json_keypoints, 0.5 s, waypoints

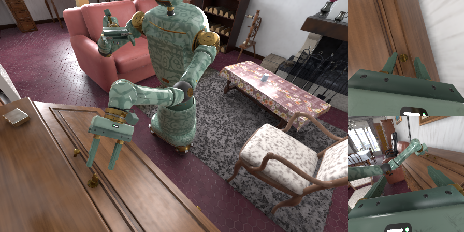R 463 -46 1106, 43 89 -10, 90 -43 5, 110. L 855 330 990, 77 36 -54, 64 -54 55, 46. Camera 922 606 1406, -58 -41 -70, -62 78 6
{"right": {"points": [411.3, -153.8, 1117.9, 404.9, -18.3, 1102.4, 522.0, -74.5, 1108.7]}, "left": {"points": [763.3, 287.8, 1054.8, 876.2, 312.5, 1008.7, 833.9, 348.2, 972.1]}}

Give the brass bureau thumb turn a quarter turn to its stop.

{"right": {"points": [411.4, -153.7, 1117.5, 405.1, -18.3, 1101.9, 522.2, -74.5, 1108.2]}, "left": {"points": [765.5, 291.7, 1056.9, 877.3, 318.5, 1009.1, 833.7, 351.9, 971.8]}}
